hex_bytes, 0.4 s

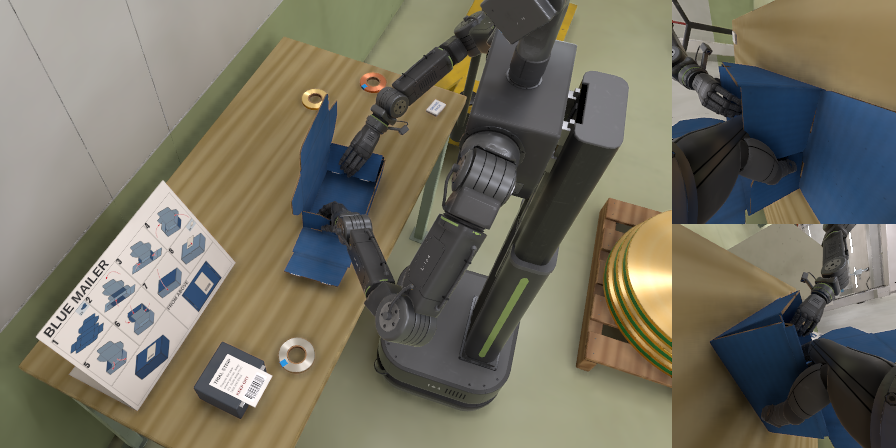R 55 1285 1055, -52 86 -1, -25 -17 -95, 56, tips 13 9 105, 17 81 105, 4 74 105, -10 75 102, -23 76 91. L -18 1300 857, -66 73 16, -39 -16 -91, 0, tips 14 -34 104, 18 -45 106, 4 -42 105, -10 -40 102, -24 -40 91. Base. Camera 1328, 1 83 55, 100 -1 0

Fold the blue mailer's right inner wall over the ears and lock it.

8647EB8DB85A8068007ED8018507F27FE7B07FE7FE7BB7FF8007B58008007B08068038037FA800800800FEF800800800800800800800800800800800800800800800800800800
